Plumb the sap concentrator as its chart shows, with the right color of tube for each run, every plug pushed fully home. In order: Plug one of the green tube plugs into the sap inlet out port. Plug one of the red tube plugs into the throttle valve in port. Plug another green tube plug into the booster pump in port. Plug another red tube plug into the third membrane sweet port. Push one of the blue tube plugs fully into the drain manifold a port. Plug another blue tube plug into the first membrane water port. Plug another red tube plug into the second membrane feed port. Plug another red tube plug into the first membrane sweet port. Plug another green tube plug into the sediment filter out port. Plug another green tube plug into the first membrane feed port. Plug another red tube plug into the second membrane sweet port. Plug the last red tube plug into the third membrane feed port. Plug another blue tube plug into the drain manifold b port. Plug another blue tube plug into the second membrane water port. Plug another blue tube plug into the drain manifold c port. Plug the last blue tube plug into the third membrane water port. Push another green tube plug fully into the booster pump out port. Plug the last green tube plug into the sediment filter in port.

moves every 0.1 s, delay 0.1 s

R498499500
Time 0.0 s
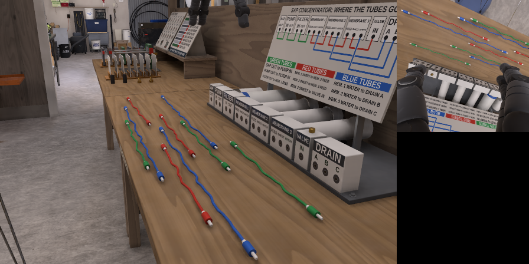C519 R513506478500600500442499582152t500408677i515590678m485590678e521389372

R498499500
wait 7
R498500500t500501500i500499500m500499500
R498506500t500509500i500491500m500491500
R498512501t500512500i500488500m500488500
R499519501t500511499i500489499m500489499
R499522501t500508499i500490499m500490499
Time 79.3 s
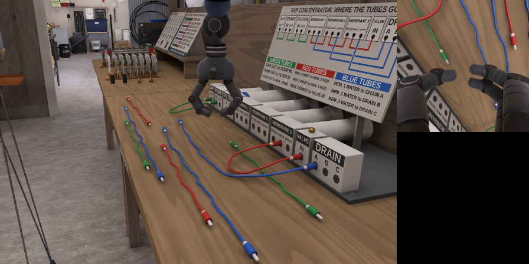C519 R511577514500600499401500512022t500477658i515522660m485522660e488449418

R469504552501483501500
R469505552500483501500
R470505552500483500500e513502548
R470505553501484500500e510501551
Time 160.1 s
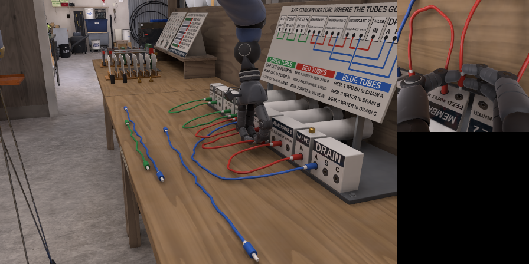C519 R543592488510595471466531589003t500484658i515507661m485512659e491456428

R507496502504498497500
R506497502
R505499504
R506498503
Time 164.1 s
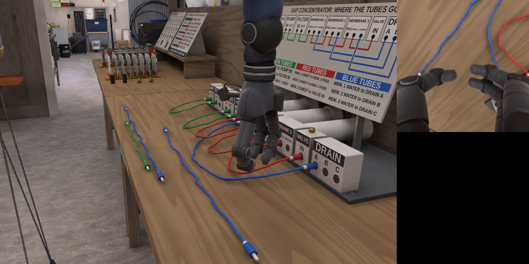C519 R529578411500600501559499581023t500476658i515522660m485522660e442456356

R492507442499517500500
R493507443499517500500
R493507446499517500500e481503489
R493505451500516500500e484504491
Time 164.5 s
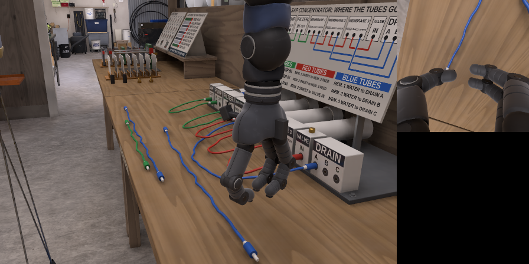C519 R526581385499600500578500562023t500476658i515522660m485522660e431457349

R495503463500511499500e488503493
R496502476499507499500
R496501489
R498498498499501500500
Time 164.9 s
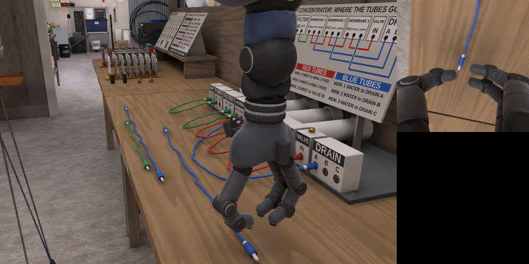C519 R525583373500600500585500552023t500476658i515522660m485522660e427458346

hold
hold
R496508504
R494519509500501500500
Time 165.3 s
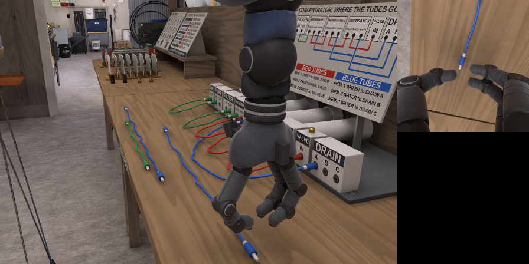C519 R525585374500600500585500552023t500476658i515522660m485522660e427458346

R494528512
R493532511
R495525507
R497515503
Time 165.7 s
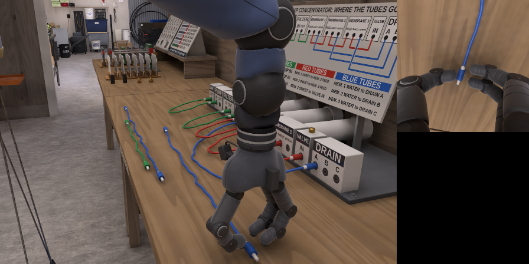C519 R523598378499600499586501551023t500476658i515522660m485522660e432458349

R498505501
hold
hold
R498500500500501500500t500501501
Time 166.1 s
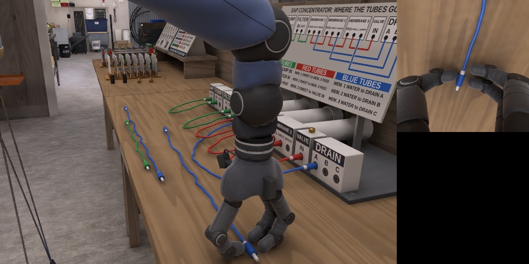C519 R523599378500600500586500551023t500477658i515522660m485522660e433458350

hold
Ri500500501
hold
R499498500
R499497500
hold
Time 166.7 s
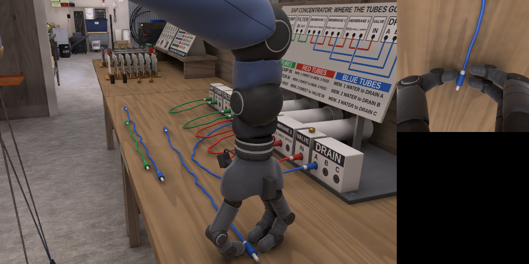C519 R523599378500600500586500551022t500478659i515522660m485522660e433458350

hold
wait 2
R498497501
hold
hold
